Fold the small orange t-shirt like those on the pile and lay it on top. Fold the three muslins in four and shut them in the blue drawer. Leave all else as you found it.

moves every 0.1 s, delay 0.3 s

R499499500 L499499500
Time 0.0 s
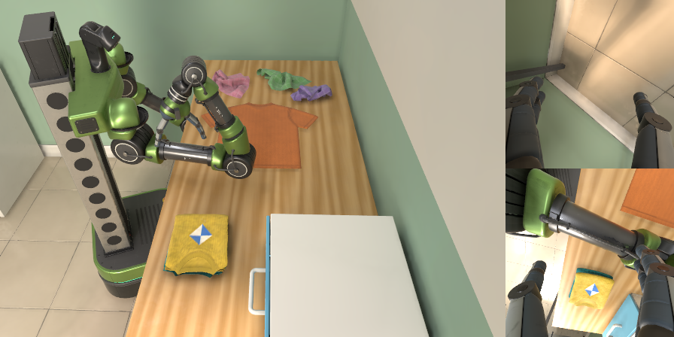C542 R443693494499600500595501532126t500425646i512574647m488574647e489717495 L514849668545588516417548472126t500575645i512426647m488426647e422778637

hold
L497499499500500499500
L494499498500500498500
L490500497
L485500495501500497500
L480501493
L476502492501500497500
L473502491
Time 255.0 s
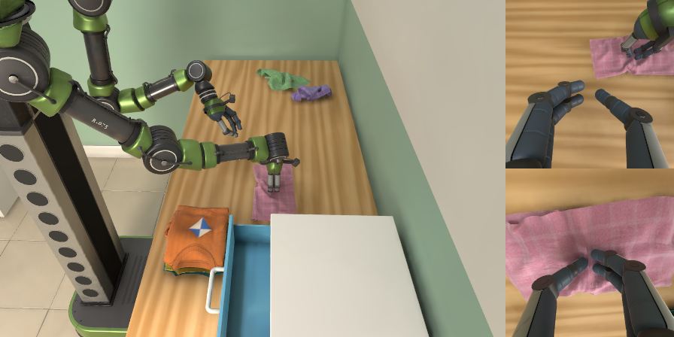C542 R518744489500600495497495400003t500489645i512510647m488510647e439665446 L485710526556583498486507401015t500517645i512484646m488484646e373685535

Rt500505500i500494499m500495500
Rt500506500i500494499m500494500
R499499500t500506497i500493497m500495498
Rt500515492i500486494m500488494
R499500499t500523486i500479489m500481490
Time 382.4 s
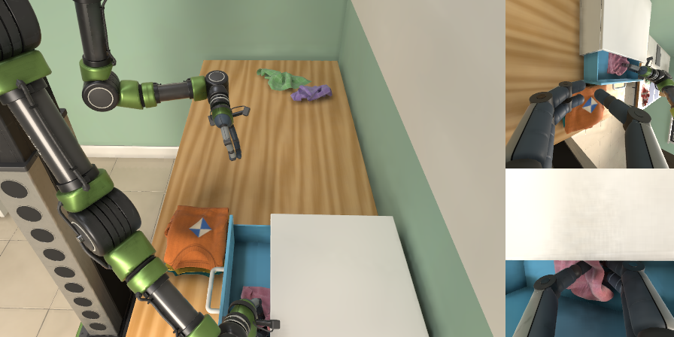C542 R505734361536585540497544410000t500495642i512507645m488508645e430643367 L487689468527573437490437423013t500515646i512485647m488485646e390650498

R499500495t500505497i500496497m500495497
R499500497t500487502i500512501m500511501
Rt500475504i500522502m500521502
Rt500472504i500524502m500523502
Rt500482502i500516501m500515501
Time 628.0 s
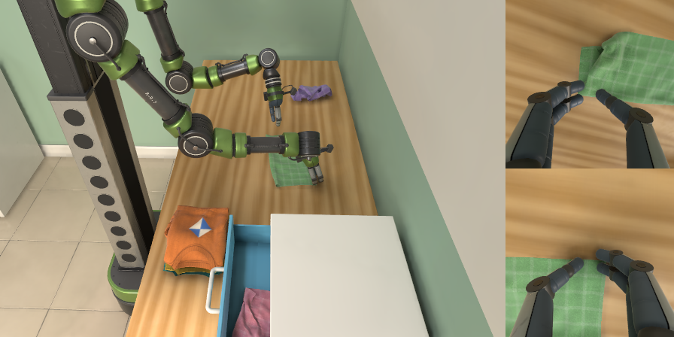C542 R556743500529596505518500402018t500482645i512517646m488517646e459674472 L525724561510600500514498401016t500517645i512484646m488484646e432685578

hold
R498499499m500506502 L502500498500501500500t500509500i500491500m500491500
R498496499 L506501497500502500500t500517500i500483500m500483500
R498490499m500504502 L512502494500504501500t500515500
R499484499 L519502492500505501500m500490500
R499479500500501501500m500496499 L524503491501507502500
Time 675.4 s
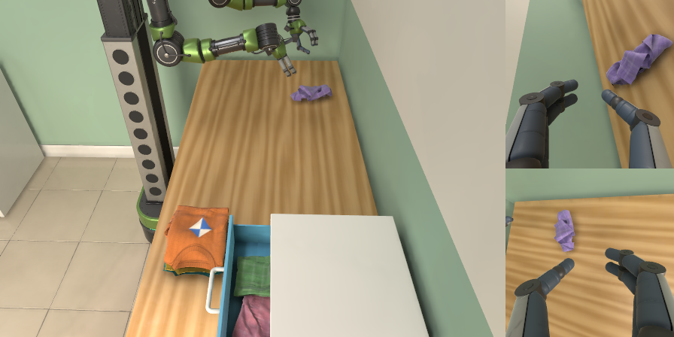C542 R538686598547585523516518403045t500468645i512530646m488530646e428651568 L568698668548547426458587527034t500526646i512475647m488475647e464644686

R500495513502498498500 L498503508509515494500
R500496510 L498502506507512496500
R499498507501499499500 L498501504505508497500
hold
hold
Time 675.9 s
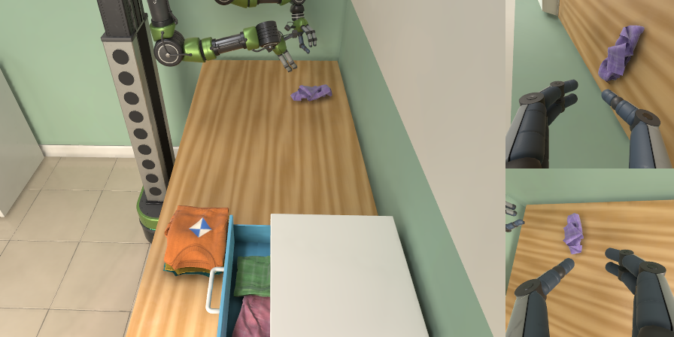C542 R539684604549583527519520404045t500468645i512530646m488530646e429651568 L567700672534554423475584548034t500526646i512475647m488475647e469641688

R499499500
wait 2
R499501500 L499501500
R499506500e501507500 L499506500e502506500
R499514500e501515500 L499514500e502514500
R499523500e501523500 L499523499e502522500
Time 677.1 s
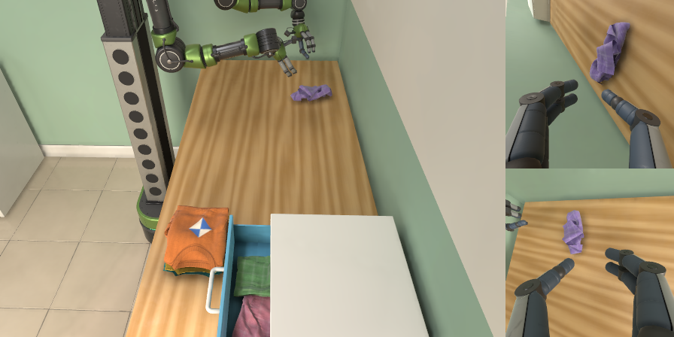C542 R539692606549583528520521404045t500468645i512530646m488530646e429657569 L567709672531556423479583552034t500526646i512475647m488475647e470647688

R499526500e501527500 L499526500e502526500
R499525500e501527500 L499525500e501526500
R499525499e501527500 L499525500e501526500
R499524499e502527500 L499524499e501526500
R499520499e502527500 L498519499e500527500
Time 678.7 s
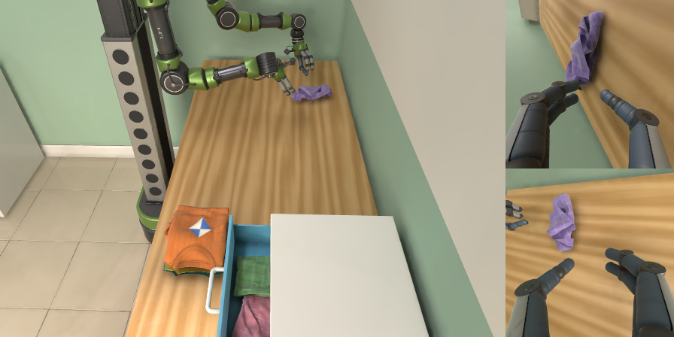C542 R539713606549583528520521404045t500468645i512530646m488530646e429680569 L568731672529556422480583553028t500523645i512478646m488477646e472668688

L510513483500512500500i500498501
L507512482500509500500
L505510480
L504508479
L504505478
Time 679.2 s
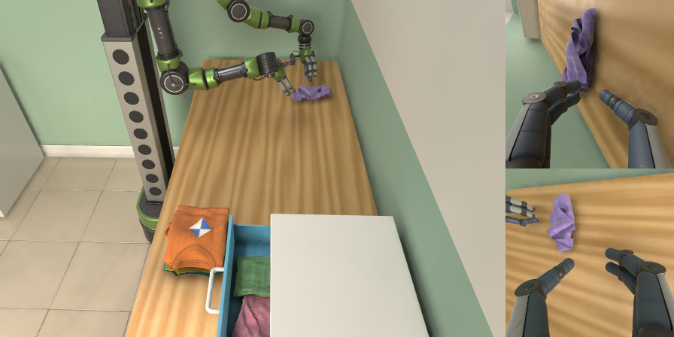C542 R539713606549583528520521404045t500468645i512530646m488530646e429680569 L572736667516555418489584554027t500523645i512479646m488478647e486659689

L504502478
L502501480
L501499485
L499499490
hold
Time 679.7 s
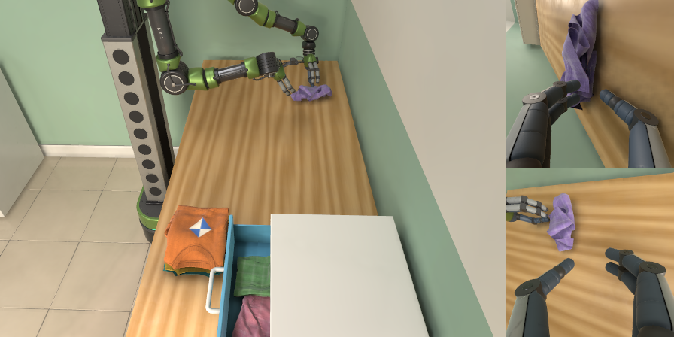C542 R539713606549583528520521404045t500468645i512530646m488530646e429680569 L574740659512555417492584554028t500523645i512478647m488478647e494652686

L498499497
hold
hold
hold
hold
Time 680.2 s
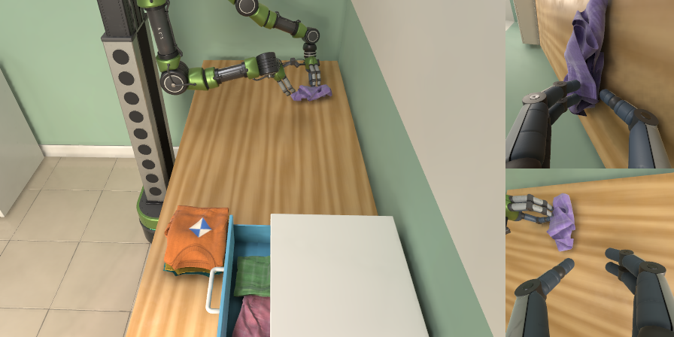C542 R539713606549583528520521404045t500468645i512530646m488530646e429680569 L575740654512555417492584554028t500523645i512478647m488478647e494652684

hold
L498497500
hold
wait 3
L498498498
L498497496
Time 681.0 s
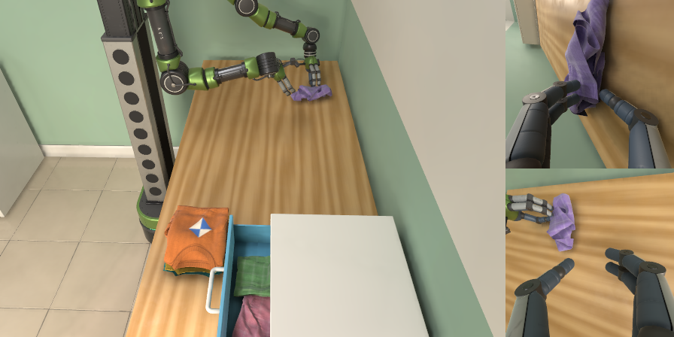C542 R539713606549583528520521404045t500468645i512530646m488530646e429680569 L575740654512555417492584554028t500523645i512478647m488478647e494653684

L497496494
L497495492
L497495491
L497494491
L497495492
L497496494t500497500i500502500m500502500
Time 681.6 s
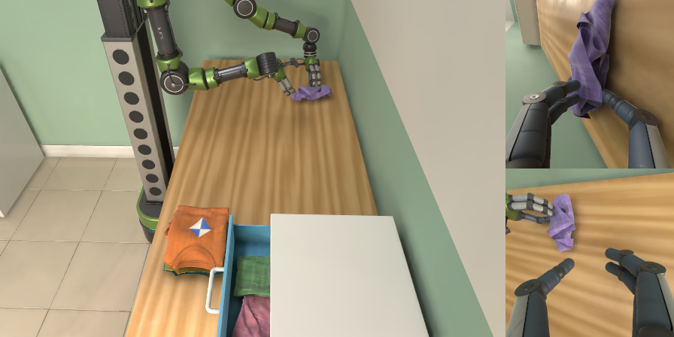C542 R539713606549583528520521404045t500468645i512530646m488530646e429680569 L575739652512555417492584554028t500523645i512478647m488478647e492654683

L498499497499500500500t500497499i500503499m500504499
L499500500497500499500t500497500i500503500
L499501501t500497499i500503499m500503499
L498502502t500492497i500507498m500507498
L498502502499500500500t500496500i500504500m500504500
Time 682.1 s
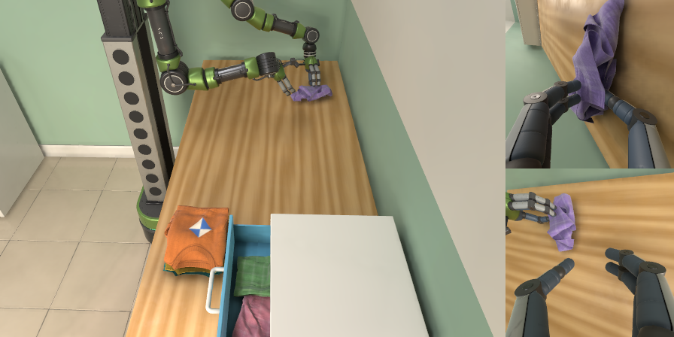C542 R539713605549583528520521404045t500468645i512530646m488530646e429680569 L574738649512554417492584554024t500521645i512480646m488481647e490657682

L498502502499500500500i500503501m500503501
L498502502t500500502i500502501m500502501
L498502502499500499500t500498501i500504500m500504500
L498503502498500499500t500497501i500505500m500505500
L498502502t500496500m500505500
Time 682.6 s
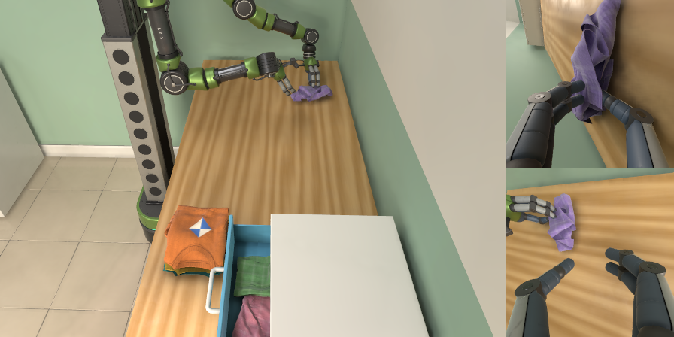C542 R539713606549583528520521404045t500468645i512530646m488530646e429680569 L574739650513552416492585551013t500516645i512485646m488486646e491655683

L499501502t500495500i500504500m500504500
Lt500495500i500505500m500505500
Lt500495500m500505500
L498499500t500495500i500505500m500505500
Lt500495500i500505500m500505500
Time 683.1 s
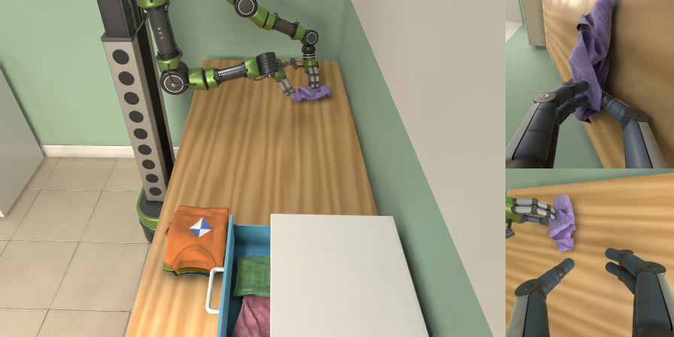C542 R539713606549583528520521404045t500468645i512530646m488530646e429680569 L574740651513550415493586550003t500511645i512490646m488492646e493653684

Lt500494500i500505500m500506500
Lt500493499i500506499
Lt500490496i500507497m500508497
Lt500481490i500515493m500516492
Lt500473484i500521489m500523488
Lt500473484i500521489m500523488
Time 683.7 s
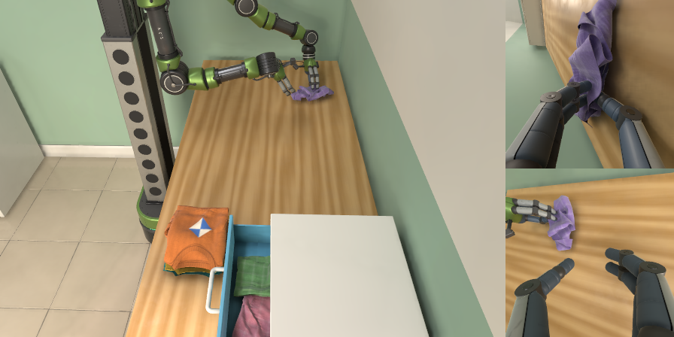C542 R539713606549583528520521404045t500468645i512530646m488530646e429680569 L574741651513550415493586550000t500508648i512495648m488495649e494653684

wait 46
R498499500500500499500t500501500 L499495500501500499500
R498498499499501498500t500505499i500497500m500497500 L498489501502499498500
R497498499499502496500t500502500 L498479502504499496500
R496496499498504494500t500505499i500497500m500497500 L497469504506498495500
R495495499497505493500t500500501i500499500m500499500 L497458504507497493500
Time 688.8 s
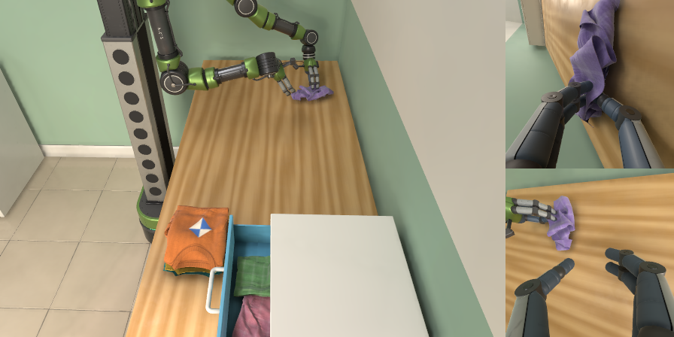C542 R539713606549582528520521404044t500469645i512530646m488530646e429680569 L574740651513551415493586550000t500507647i512496647m488495648e493653684

R494494499497506491500 L496452503509496491500
R495494500497505490500 L496448501510496489500
R496494500497505490500t500499500 L497447498511496488500
R497493501497505490500 L497447495512495488500
R497493502498505490500 L498448492513495487500
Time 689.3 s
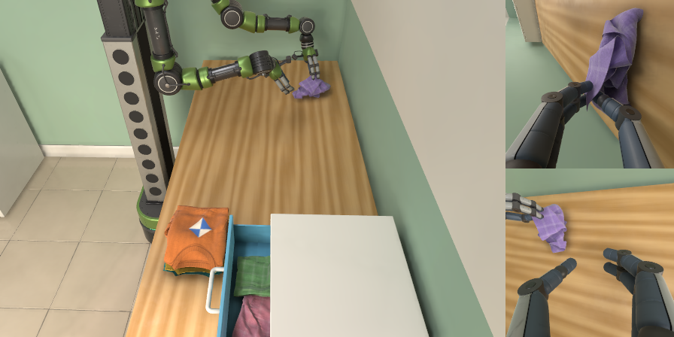C542 R537711605558578522515516402039t500472646i512528646m488528646e423680568 L574726653521558421499581559000t500507647i512496647m488495648e478665682

R497492503498505490500 L498448489513495487500
R497492503498505490500 L497448488513495487500
R497492504498505490500 L497448486513495487500
R496492504498505489500 L497450485513495487500
R496492505498505489500 L498450484513495487500
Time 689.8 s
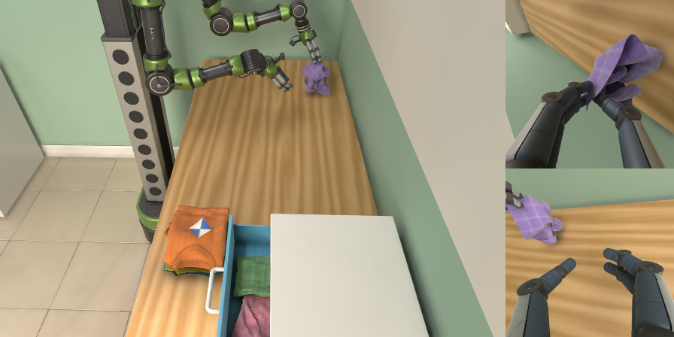C542 R537708606570570514510510401039t500471646i512528646m488528646e415680567 L573704651538566435508568573000t500507647i512496647m488495648e467672678

R496492505498504490500 L498450484513495487500
R497492505498504490500 L498450484513495487500
R497493505498503491500 L498450484513495487500
R498493504498503491500 L498450483512496488500
R498493505499502491500 L499450483512496488500
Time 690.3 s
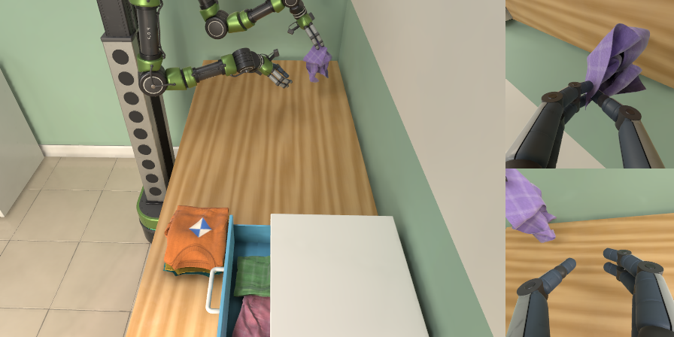C542 R536705607580559507505506400039t500471646i512528646m488528646e409679565 L573684645555568451513551585000t500507647i512496647m488495648e463673672

R498493505499502491500 L499450482512495488500
R498494505499502491500 L499451482512495488500
R498494505498502491500 L499451481512495488500
R499494506498502491500 L499452481512496488500
R499494506498502491500 L499452480513495488500
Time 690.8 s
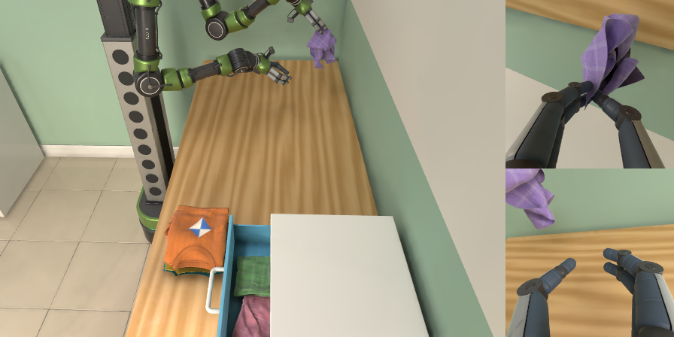C542 R536702609587549503501503400039t500471646i512528646m488528646e406678563 L573663638569565467514532594000t500507647i512496647m488495648e465671665

R499494506499502491500 L499454480512495488500
R499495506499502492500 L500457481511496489500
R499495505499502493500 L500462483510496490500
R499496504499502495500 L499471487508497492500
R499497504499501496500 L499479491505498494500
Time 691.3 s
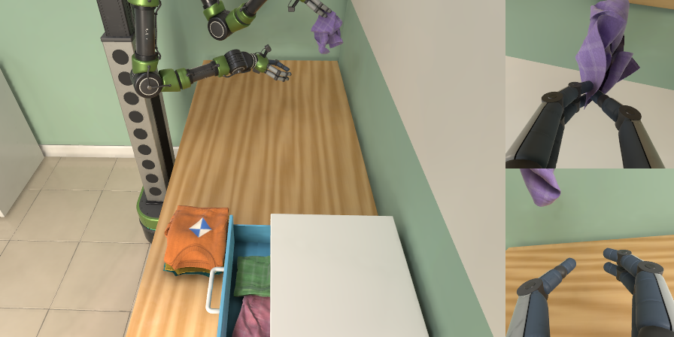C542 R536700611593537499498501400039t500471646i512528646m488528646e405678560 L574643631581556483511513599000t500507647i512496647m488495648e470667656

L499488495503499497500
hold
hold
hold
hold
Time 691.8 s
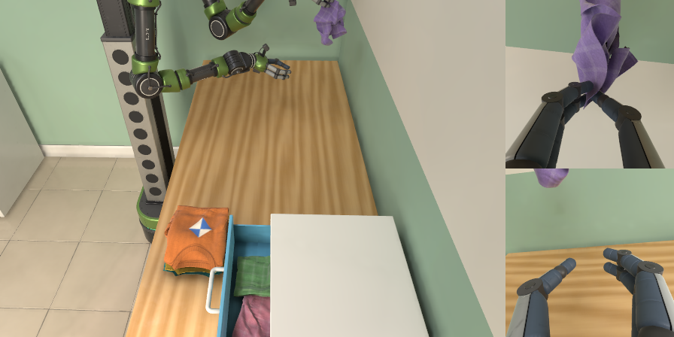C542 R536698612595531496496500400039t500471646i512528646m488528646e405678559 L574633626586550491509503600000t500507647i512496647m488495648e472664649

hold
L499500501
hold
hold
L499500501
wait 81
B500499500
B500494500
B499486500
B498476500
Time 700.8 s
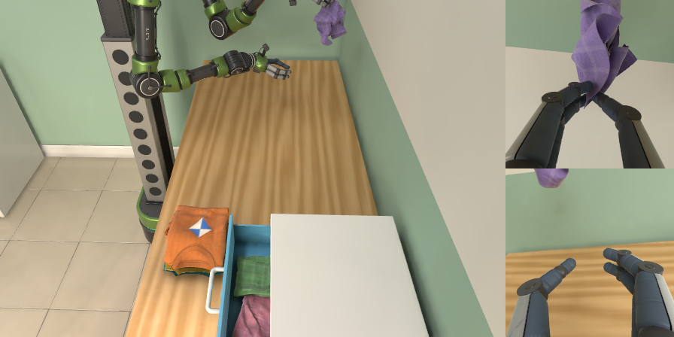C542 R536698613595531497497499400039t500471646i512528646m488528646e405678559 L574633626586550491509502600000t500507647i512496647m488495648e472664649

R498499496501500500500 B498468500
B498460501
R499500497 B497453501
B496447501
B496442500
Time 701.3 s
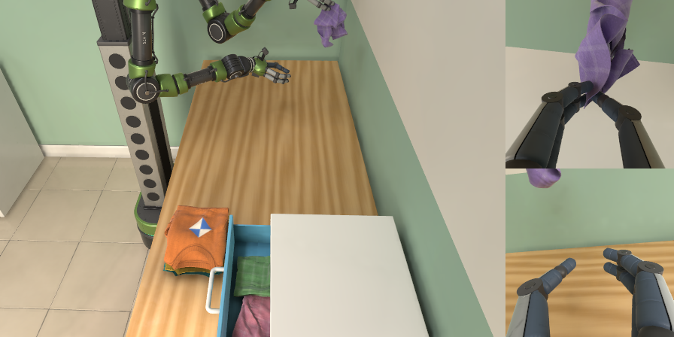C542 R535698602595531497496500400039t500471646i512528646m488528646e404678550 L573633615586550491509503600000t500507647i512496647m488495648e471664639

B496439500
B496436501
B496435501
B496435501
B496437501
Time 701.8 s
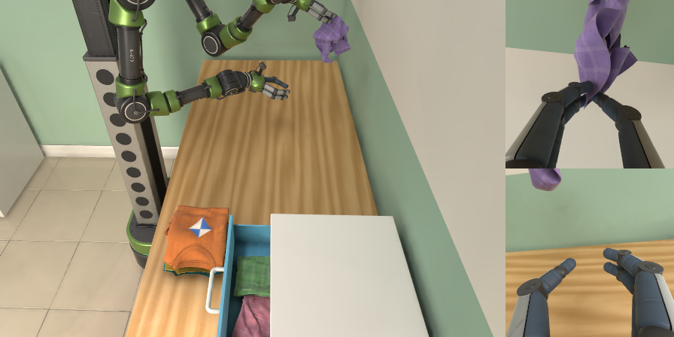C542 R531698571595531497497500400039t500471646i512528646m488528646e401678521 L569633585586550491508503600000t500507647i512496647m488495648e467664610

B496439501
B496443500
B497449500
B497455501
B498462501
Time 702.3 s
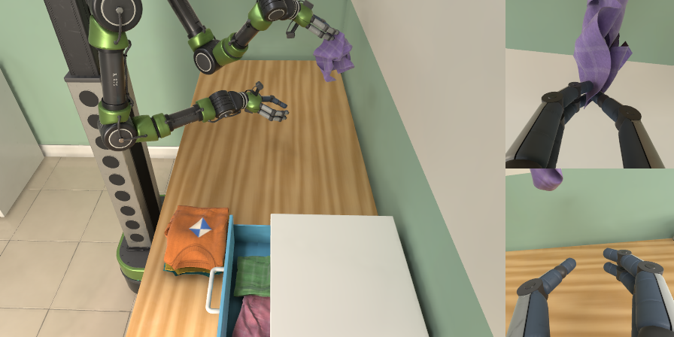C542 R528698537595531497497500400039t500471646i512528646m488528646e397678486 L566633550586550492508502600000t500507647i512496647m488495648e464664576

B498469500
B499478500
B499487500
hold
hold
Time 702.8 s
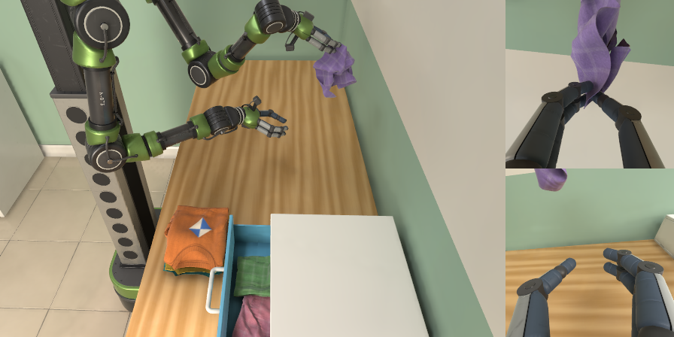C542 R526698515595531498497500400039t500471646i512528646m488528646e395678463 L564633529586550492508502600000t500507647i512496647m488495648e461664553

B500500500
hold
hold
hold
hold
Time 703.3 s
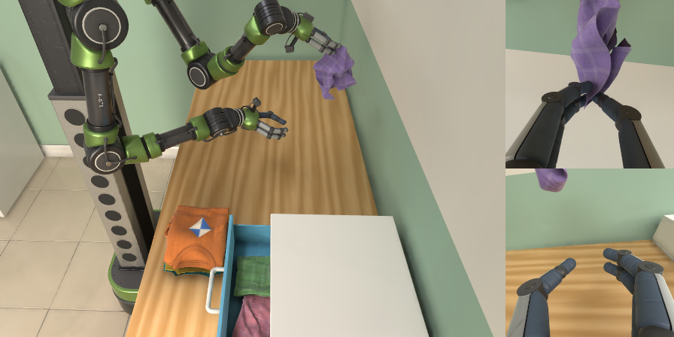C542 R526698514595531497497500400039t500471646i512528646m488528646e395678460 L564633528586550492508503600000t500507647i512496647m488495648e461664550

hold
hold
hold
hold
hold
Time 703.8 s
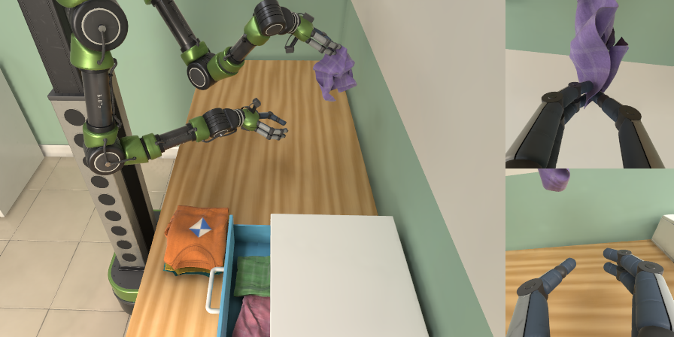C542 R526698513595531497497500400039t500471646i512528646m488528646e395678459 L564633527586550492508502600000t500507647i512496647m488495648e461664549

hold
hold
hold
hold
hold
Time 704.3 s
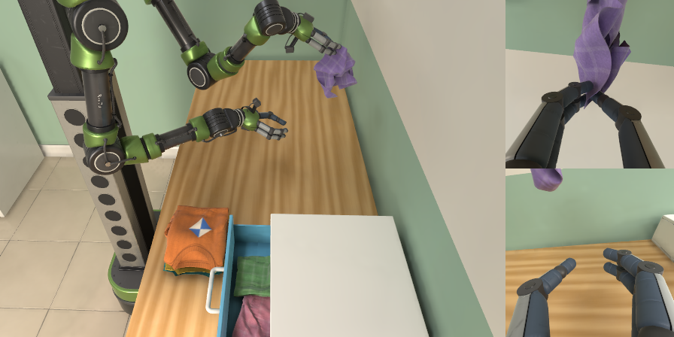C542 R526698513595531497497500400039t500471646i512528646m488528646e395678459 L564633527586550492508502600000t500507647i512496647m488495648e461664549

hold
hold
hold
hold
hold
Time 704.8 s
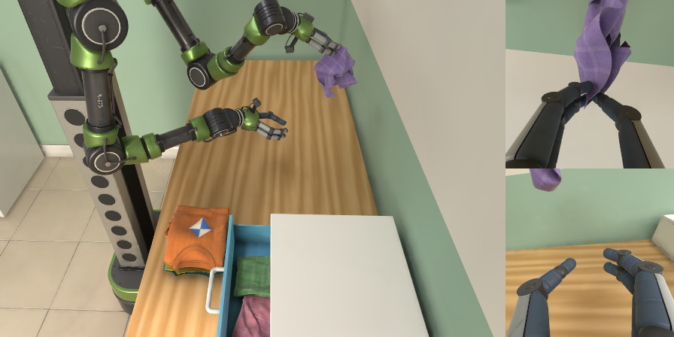C542 R526698513595531497497500400039t500471646i512528646m488528646e395678459 L564633527586550492508502600000t500507647i512496647m488495648e461664549

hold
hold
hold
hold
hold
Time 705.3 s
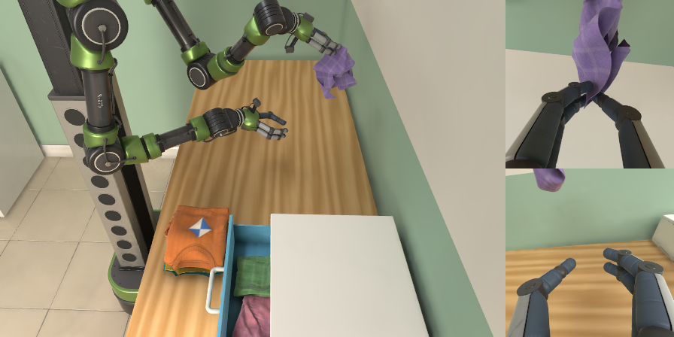C542 R526698513595531497497500400039t500471646i512528646m488528646e395678459 L564633527586550492508502600000t500507647i512496647m488495648e461664549

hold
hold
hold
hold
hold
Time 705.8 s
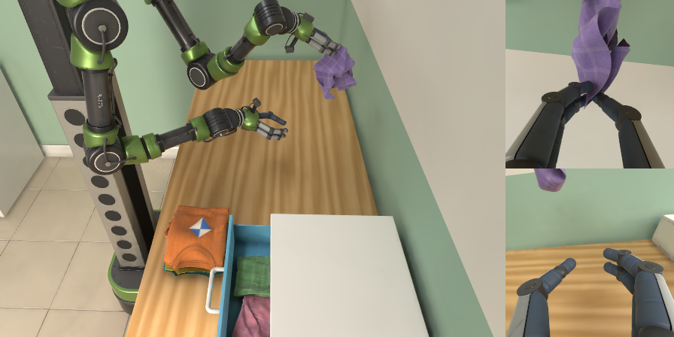C542 R526698513595531497497500400039t500471646i512528646m488528646e395678459 L564633527586550492508502600000t500507647i512496647m488495648e461664549

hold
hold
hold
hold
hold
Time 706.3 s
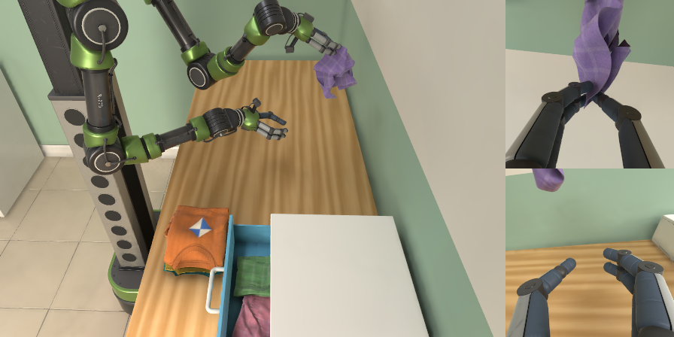C542 R526698513595531497497500400039t500471646i512528646m488528646e395678459 L564633527586550492508502600000t500507647i512496647m488495648e461664549

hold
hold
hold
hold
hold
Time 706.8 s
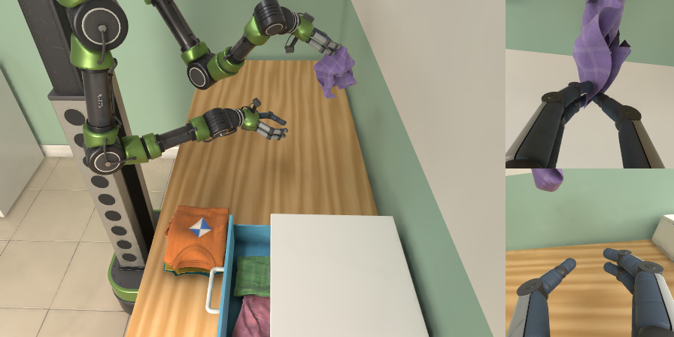C542 R526698513595531497497500400039t500471646i512528646m488528646e395678459 L564633527586550492508502600000t500507647i512496647m488495648e461664549

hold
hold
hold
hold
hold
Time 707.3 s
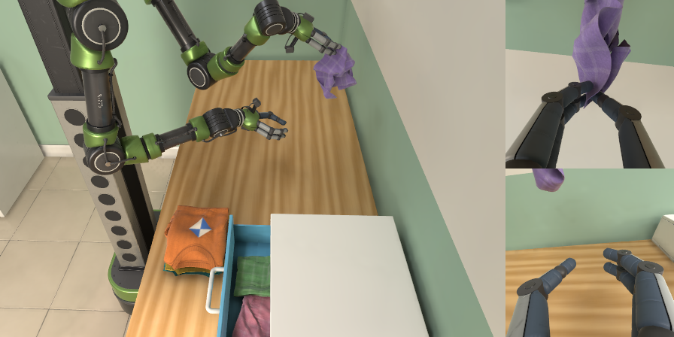C542 R526698513595531497497500400039t500471646i512528646m488528646e395678459 L564633527586550492508502600000t500507647i512496647m488495648e461664549

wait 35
R500500500499499499500 L499501501
R501500499498497499500 L499502501
R504500498497494497500 L498506501
R507500496496491496500 L498509500
R509500495495487494500 L498512500
R511500494494485493500 L498514500
R512500494493484492500 L498516501
R513500494493484491500 L498516501
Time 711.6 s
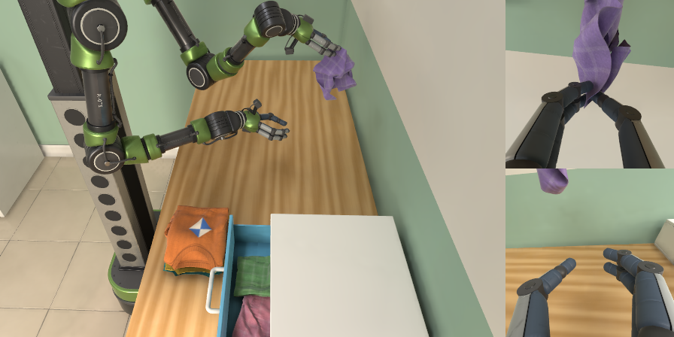C542 R527699513596529502503497400039t500471646i512528646m488528646e395678461 L563635527586550492508502600000t500507647i512496647m488495648e460664550

R513500493492484492500 L499516501
R512500493493484492500 L499516501
R512500493492484492500 L499516501
R512500493493484492500 L498516500
R513500494493484492500 L498516500
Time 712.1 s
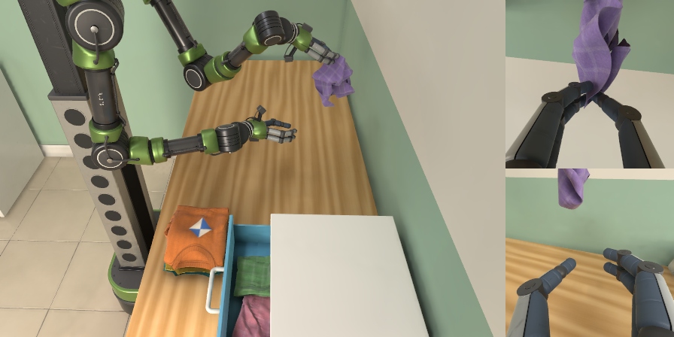C542 R532699511596520521524486404040t500471646i512528646m488528646e398679466 L563642527586550492508503600000t500507647i512496647m488495648e457667552

R513500494493484493500 L498516500
R512500494493485493500 L498515501
R510500494494487494500 L498513501
R507500496495490495500 L498510501
R505500497496493497500 L499506500
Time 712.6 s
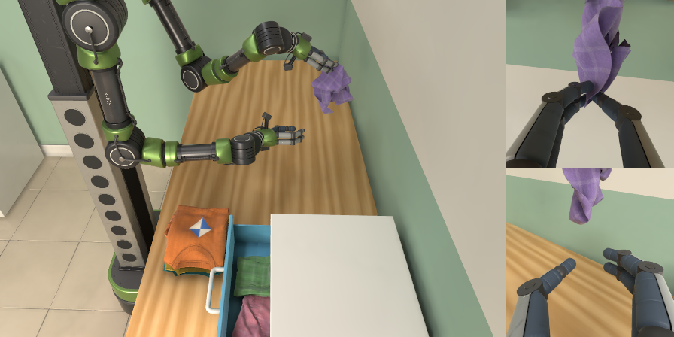C542 R538699508590512541543473414040t500471646i512528646m488528646e409680468 L563649527586550492508502600000t500507647i512496647m488495648e454669554

L499503500
hold
hold
hold
hold
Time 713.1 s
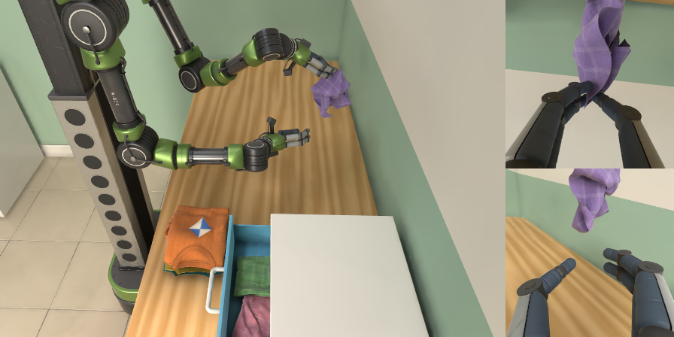C542 R541699507584510553553464423040t500471646i512528646m488528646e417680468 L563653527586550492508502600000t500507647i512496647m488495648e452670555

hold
hold
hold
hold
hold
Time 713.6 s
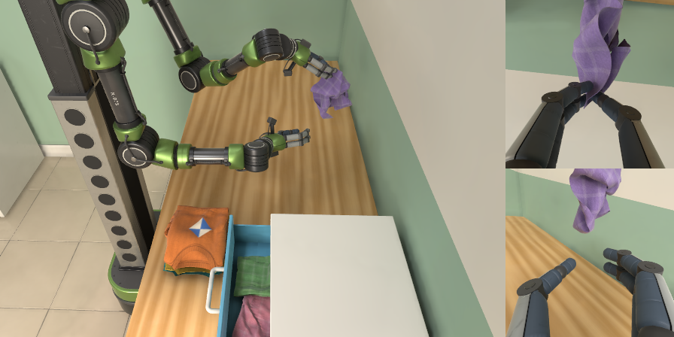C542 R541700506584510553553464423040t500471646i512528646m488528646e417680468 L563653527586550492508502600000t500507647i512496647m488495648e452670555

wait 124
R499498502500500499500t500504500i500496500m500496500 L499499501500499500500
R500497503500501497500t500505499i500497500m500497500
R500494506499502495500t500503500 L499499500500497500500
R500492509499503493500t500506498i500496499m500496499 L498499500500496500500
R500490512499505491500t500512497i500491498m500492498 L498499500500494500500
